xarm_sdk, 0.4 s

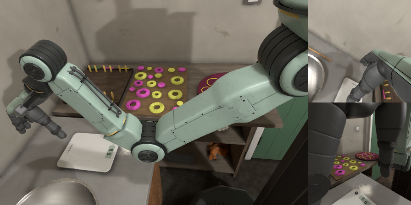R 704 120 233, 0 0 -100, 100 0 0, 115, tips 19 -13 148, 27 125 149, 5 126 150, -16 126 145. Base. Camera 251 389 642, 24 -72 -66, -97 -25 -8
arm.set_servo_cartesian([703.9, 119.8, 232.6, 180.0, 0.0, 90.0])
arm.set_gripper_position(850)
arm.move_thumb(19.4, -12.8, 147.5)
arm.move_index(27.3, 125.1, 149.1)
arm.move_middle(5.2, 125.7, 149.9)
arm.move_ring(-16.2, 126.1, 145.4)
base.move(0.0, 0.0, 0.0)

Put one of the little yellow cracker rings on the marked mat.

arm.set_servo_cartesian([704.2, 119.3, 232.3, 180.0, 0.0, 90.0])
arm.set_gripper_position(752)
arm.move_thumb(19.3, -12.8, 147.6)
arm.move_index(22.3, 125.1, 149.1)
arm.move_middle(5.2, 78.7, 137.9)
arm.move_ring(-16.2, 94.1, 143.5)
